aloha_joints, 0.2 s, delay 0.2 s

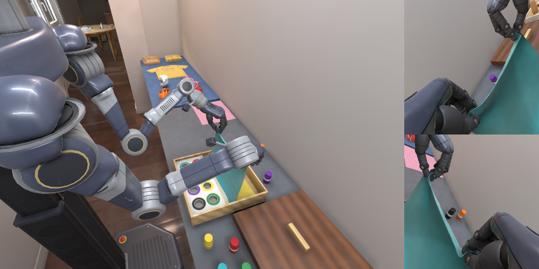R joints -22 26 30 96 22 -85 -45, 542 -111 238, 15 12 -98, 75 63 19, 0, tips 12 40 123, 21 48 125, 3 47 126, -13 47 122, -27 49 109. L joints -40 29 52 98 14 -84 -49, 535 107 231, 15 -12 -98, -79 58 -19, 0, tips 16 -44 123, 22 -58 126, 4 -53 125, -13 -50 122, -27 -52 109. Torso joints 722. Base. Camera 224 -499 750, 28 73 -63, 93 -37 -1
[-0.698, 0.500, 0.915, 1.709, 0.237, -1.463, -0.856, 0.00, 0.016, -0.044, 0.123, 0.022, -0.058, 0.126, 0.004, -0.053, 0.125, -0.013, -0.050, 0.122, -0.027, -0.052, 0.109, -0.377, 0.451, 0.525, 1.668, 0.386, -1.479, -0.790, 0.00, 0.012, 0.040, 0.123, 0.021, 0.048, 0.125, 0.003, 0.047, 0.126, -0.013, 0.047, 0.122, -0.027, 0.049, 0.109, 0.722, 0.000, 0.000, 0.000]

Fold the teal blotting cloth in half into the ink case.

[-0.647, 0.543, 0.891, 1.585, 0.218, -1.401, -0.904, 0.00, 0.017, -0.056, 0.118, 0.021, -0.047, 0.122, 0.004, -0.049, 0.122, -0.013, -0.050, 0.122, -0.027, -0.052, 0.109, -0.363, 0.477, 0.517, 1.571, 0.364, -1.416, -0.812, 0.00, 0.020, 0.070, 0.106, 0.018, 0.027, 0.114, 0.005, 0.036, 0.119, -0.013, 0.047, 0.122, -0.028, 0.049, 0.109, 0.722, 0.000, 0.000, 0.000]
